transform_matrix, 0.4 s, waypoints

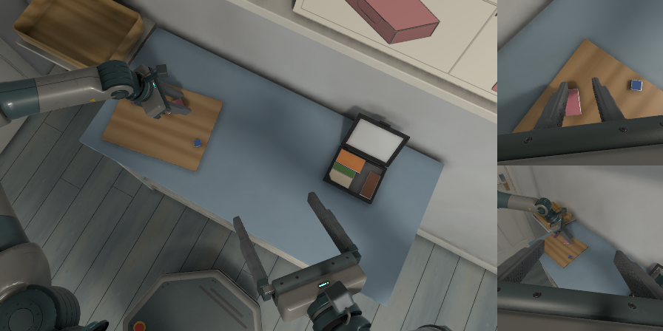R 467 41 411, 39 81 -45, 85 -50 -17, 128. L 594 458 59, 41 -19 -89, -42 -91 1, 44. Base. Camera 368 23 1045, 20 17 -97, 64 -77 0
right matrix: 0.362 0.848 0.388 0.467 0.314 -0.502 0.806 0.041 0.878 -0.170 -0.448 0.411; gripper: 0.128
left matrix: 0.811 -0.418 0.409 0.594 -0.371 -0.908 -0.194 0.458 0.453 0.006 -0.892 0.059; gripper: 0.044
base: 0.000 0.000 0.000

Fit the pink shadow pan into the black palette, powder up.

right matrix: 0.362 0.847 0.388 0.467 0.312 -0.503 0.806 0.041 0.878 -0.171 -0.446 0.411
left matrix: 0.814 -0.412 0.409 0.583 -0.366 -0.911 -0.189 0.488 0.450 0.005 -0.893 0.046
